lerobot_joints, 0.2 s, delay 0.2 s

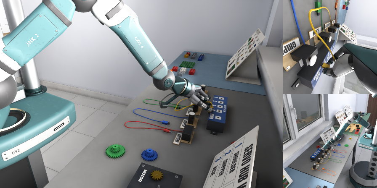R joints -50 41 102 -26 -67, 517 514 69, 81 11 -57, -14 99 0, 2, tips 16 34 125, 16 58 126, 7 44 65. Torso joints 491. Base. Camera 636 -205 452, -46 77 -44, 86 52 1
{"j1.pos": -50.5, "j2.pos": 41.3, "j3.pos": 102.4, "j4.pos": -26.4, "j5.pos": -67.3, "grip.pos": 2, "thumb_x.pos": 15.7, "thumb_y.pos": 33.8, "thumb_z.pos": 124.8, "index_x.pos": 16.1, "index_y.pos": 57.7, "index_z.pos": 126.2, "middle_x.pos": 6.8, "middle_y.pos": 44.2, "middle_z.pos": 64.6, "t1.pos": 491.4, "forward.pos": 0.0, "left.pos": 0.0, "turn_left.pos": 0.0}

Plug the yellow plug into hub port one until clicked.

{"j1.pos": -52.5, "j2.pos": 43.8, "j3.pos": 91.8, "j4.pos": -15.8, "j5.pos": -63.8, "grip.pos": 0, "thumb_x.pos": 15.7, "thumb_y.pos": 43.3, "thumb_z.pos": 122.8, "index_x.pos": 16.9, "index_y.pos": 47.9, "index_z.pos": 123.2, "middle_x.pos": 6.7, "middle_y.pos": 44.6, "middle_z.pos": 64.4, "t1.pos": 491.4, "forward.pos": 0.0, "left.pos": 0.0, "turn_left.pos": 0.0}
